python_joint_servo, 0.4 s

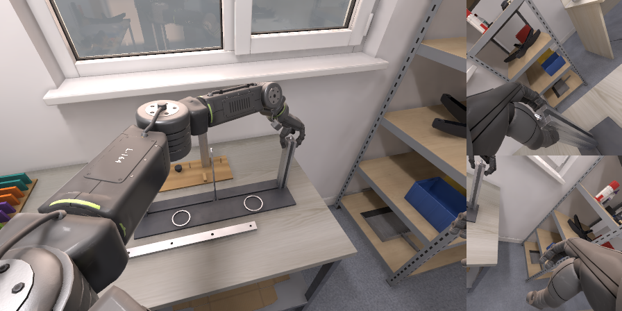R joints 125 56 -125 127 65 -58 74, 489 -188 300, 1 2 -100, 100 9 1, 46, tips 12 10 105, 20 69 106, 5 69 106, -8 34 56, -18 33 50. L joints 85 30 -91 50 107 -51 -31, 699 190 216, 1 0 -100, -72 69 -1, 27, tips 12 -18 105, 19 -58 106, 6 -58 105, -8 -36 47, -18 -35 43. Torso joints 739. Base. Head 32 41. Camera 126 44 667, 63 40 -66, 53 -85 0
right.servo_j([2.178, 0.983, -2.179, 2.215, 1.140, -1.017, 1.286])
right.gripper.move(0.046)
right.move_thumb(0.012, 0.010, 0.105)
right.move_index(0.020, 0.069, 0.106)
right.move_middle(0.005, 0.069, 0.106)
right.move_ring(-0.008, 0.034, 0.056)
right.move_little(-0.018, 0.033, 0.050)
left.servo_j([1.476, 0.521, -1.580, 0.864, 1.864, -0.884, -0.548])
left.gripper.move(0.027)
left.move_thumb(0.012, -0.018, 0.105)
left.move_index(0.019, -0.058, 0.106)
left.move_middle(0.006, -0.058, 0.105)
left.move_ring(-0.008, -0.036, 0.047)
left.move_little(-0.018, -0.035, 0.043)
torso.move(0.739)
base.move(0.000, 0.000, 0.000)
head.move(0.560, 0.723)

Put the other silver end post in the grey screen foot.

right.servo_j([2.178, 0.984, -2.179, 2.217, 1.138, -1.017, 1.288])
right.gripper.move(0.047)
right.move_thumb(0.012, 0.009, 0.105)
right.move_index(0.020, 0.070, 0.106)
left.servo_j([1.563, 0.557, -1.677, 0.962, 1.828, -0.844, -0.339])
left.gripper.move(0.048)
left.move_thumb(0.012, -0.009, 0.105)
left.move_index(0.019, -0.069, 0.106)
left.move_middle(0.006, -0.070, 0.105)
left.move_ring(-0.008, -0.034, 0.052)
left.move_little(-0.018, -0.034, 0.047)
